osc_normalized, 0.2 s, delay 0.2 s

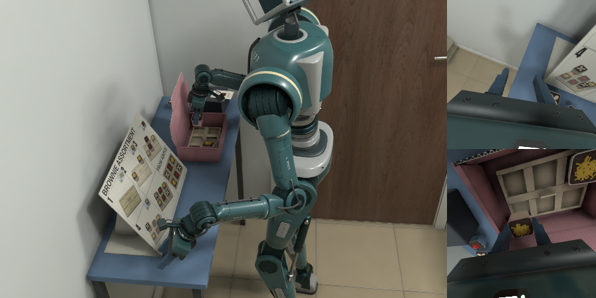R 434 -188 78, 20 2 -98, -13 99 -1, 42. L 307 534 100, 61 20 -77, 31 -95 -1, 52. Base. Camera -205 1414 1273, 25 -74 -62, -96 -27 -6

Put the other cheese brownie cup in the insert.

[0.000, 0.005, -0.101, 0.000, 0.000, 0.000, 0.29, 0.000, 0.000, 0.000, 0.000, 0.000, 0.000, 0.05, 0.000, 0.000, 0.000]
